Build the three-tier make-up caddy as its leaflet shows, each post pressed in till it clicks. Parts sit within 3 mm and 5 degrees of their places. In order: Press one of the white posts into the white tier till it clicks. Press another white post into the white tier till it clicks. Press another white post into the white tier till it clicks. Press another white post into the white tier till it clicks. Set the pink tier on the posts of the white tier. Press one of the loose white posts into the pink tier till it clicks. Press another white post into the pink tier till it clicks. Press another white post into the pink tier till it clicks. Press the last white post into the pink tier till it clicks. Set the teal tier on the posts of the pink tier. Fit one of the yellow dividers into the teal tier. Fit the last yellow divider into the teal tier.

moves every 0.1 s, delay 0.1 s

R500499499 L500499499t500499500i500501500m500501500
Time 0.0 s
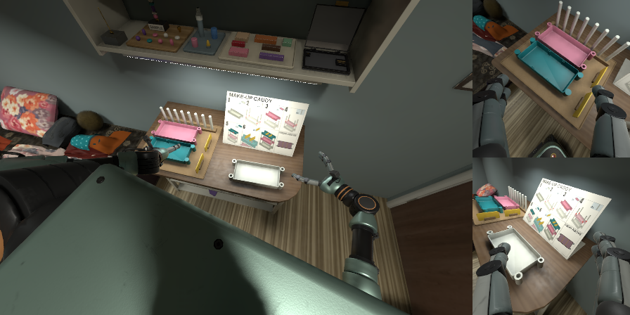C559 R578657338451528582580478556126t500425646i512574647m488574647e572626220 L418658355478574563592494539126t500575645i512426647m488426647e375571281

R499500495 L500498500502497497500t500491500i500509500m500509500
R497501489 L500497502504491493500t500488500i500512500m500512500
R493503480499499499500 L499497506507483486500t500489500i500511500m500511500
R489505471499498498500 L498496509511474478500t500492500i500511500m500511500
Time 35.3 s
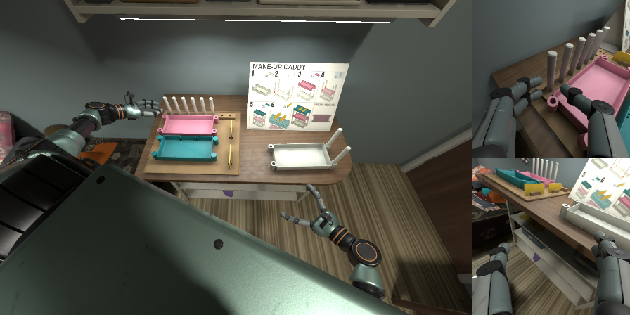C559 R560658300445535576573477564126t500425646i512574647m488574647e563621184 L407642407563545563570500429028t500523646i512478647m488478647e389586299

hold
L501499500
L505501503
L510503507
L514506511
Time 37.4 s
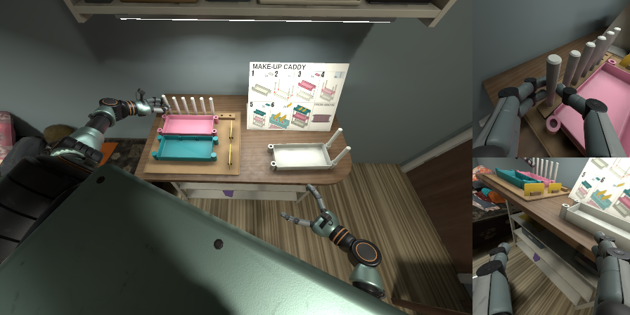C559 R560658300445535576573477564126t500425646i512574647m488574647e563621183 L415643415563546563571500429010t500514645i512488647m488487646e398592305

L514470483501509500500
L527473473500514500500
L540481470500516500500
L547488472500515500500
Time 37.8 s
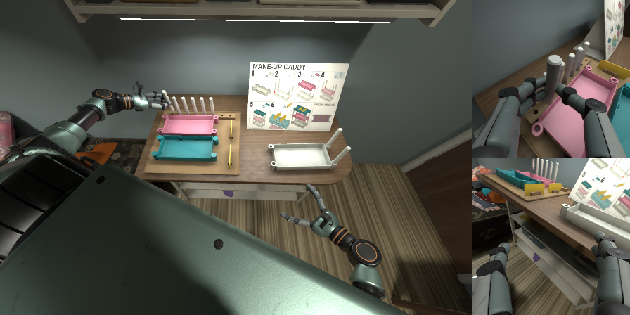C559 R560658300445535576573477564126t500425646i512574647m488574647e563621184 L423632407571546553560500420010t500514646i512488647m488487646e389584300

L551494475500513499500
L553496478500512500500
L555497480500510500500
L555497481500509500500
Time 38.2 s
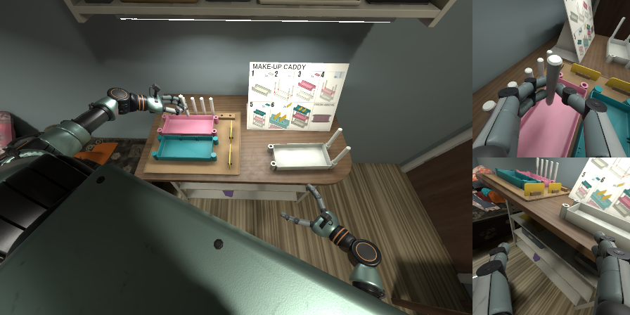C559 R560658300445535576573477564126t500425646i512574647m488574647e563621184 L445630397580546540544500410010t500514646i512488647m488487646e387583298

L555498482500508499500
L556498482500507500500
L555498483500505500500
L555499483500505500500
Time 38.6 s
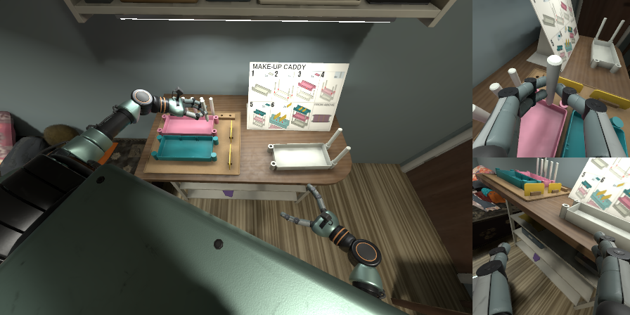C559 R560658300445535576573477564126t500425646i512574647m488574647e563621184 L468630390583546531535500406010t500514646i512488647m488487646e393593297

L555499482500505500500
L554499482500504500500
L555499480500503500500
L555500479500503500500
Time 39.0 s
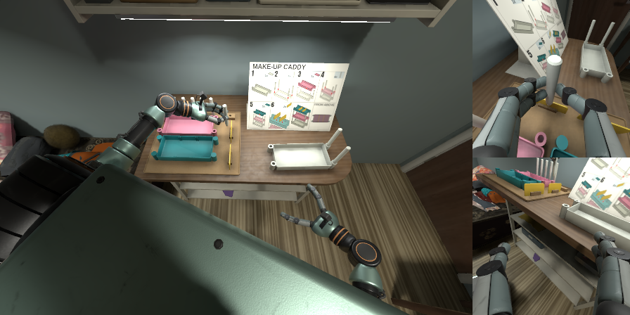C559 R560658300445535576573477564126t500425646i512574647m488574647e563621184 L491630383585545526529500404010t500514646i512488647m488487646e406606296

L555500479
L554500478500502500500
L553501477500502500500
L551503477
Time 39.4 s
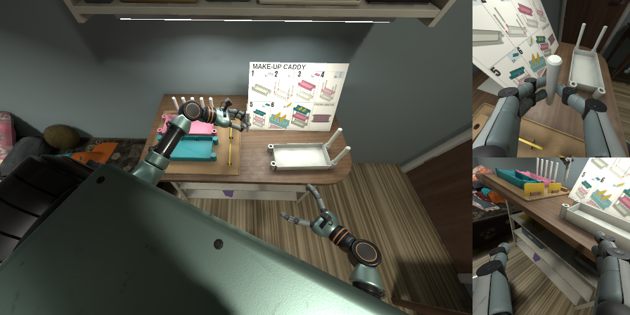C559 R560658300445535576573477564126t500425646i512574647m488574647e563621184 L514631374586545523526500403010t500514646i512488647m488487646e426618292

L550504476500501500500
L547504477
L536503482
L523502487
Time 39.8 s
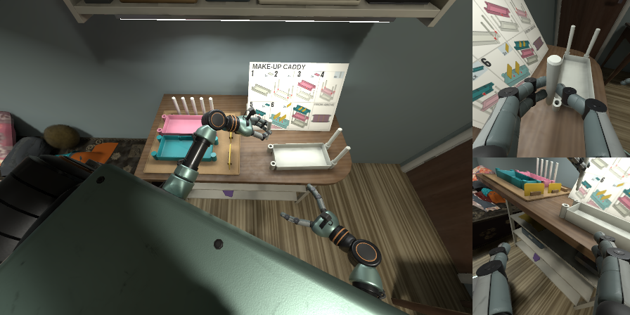C559 R560658300445535576574477564126t500425646i512574647m488574647e562621184 L535633365586545522525500403010t500514646i512488647m488487646e448625284

L510501493
hold
hold
hold
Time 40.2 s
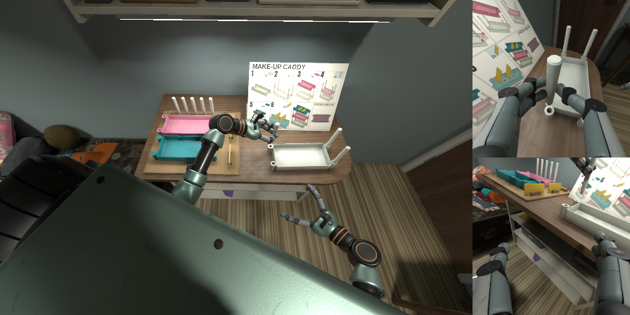C559 R560658300445535576574477564126t500425646i512574647m488574647e563621184 L539633363586545522525500403010t500514646i512488647m488487646e456626280

hold
hold
hold
L499500500
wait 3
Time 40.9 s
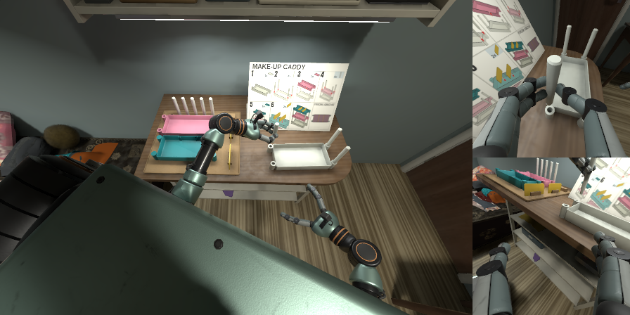C559 R560658300445535576573477564126t500425646i512574647m488574647e563621184 L539634363586545522525500403010t500514646i512488647m488487646e455626281

L499505499499500501500
L498510498498500503500
L498512498498500503500
L499512498498500502500
L500511499
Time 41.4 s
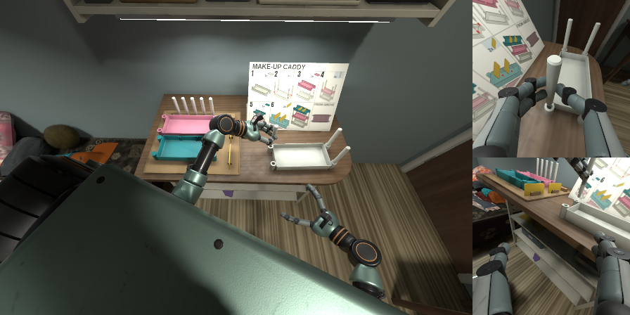C559 R560658300445535576573477564126t500425646i512574647m488574647e563621184 L538637363585548521525499403010t500514646i512488647m488487646e456626280

L500510499
L499509499
L499511499
L499510500
